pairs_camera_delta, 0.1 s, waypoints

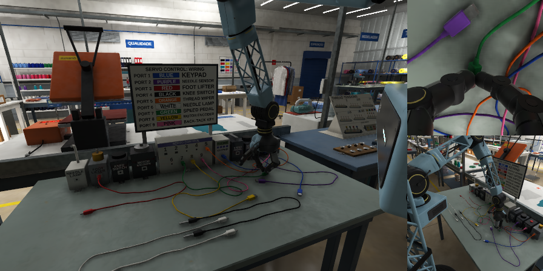R 278 149 893, 13 91 40, -68 -21 70, 0, tips 0 -12 175, 30 111 168, 0 9 177, -30 110 168. Camera 451, -1 -95 -30

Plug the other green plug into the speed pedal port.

position x=-2 y=-1 z=+3 rotation rx=-0.5 ry=-0.2 rz=+0.5 thumb thumb_x=+0 thumb_y=+2 thumb_z=-1 index index_x=+0 index_y=+0 index_z=+0 middle middle_x=+0 middle_y=-2 middle_z=-1 ring ring_x=+0 ring_y=+0 ring_z=+0
